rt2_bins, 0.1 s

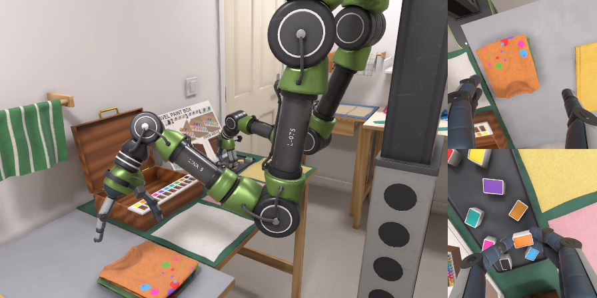R 608 -321 42, 0 0 -100, -96 29 0, 23, tips 0 -20 144, 12 20 146, -12 21 146. L 418 400 193, 0 0 -100, 34 94 0, 126, tips 0 75 145, 12 -74 147, -12 -74 147. Base. Camera -167 873 640, 52 -78 -34, -84 -54 -2

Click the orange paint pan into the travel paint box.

0 128 141 138 128 130 130 238 128 128 128 128 128 128 128 128 128 128 128 128 128 128 128 0 128 128 128 128 128 128 128 128 128 128 128 128
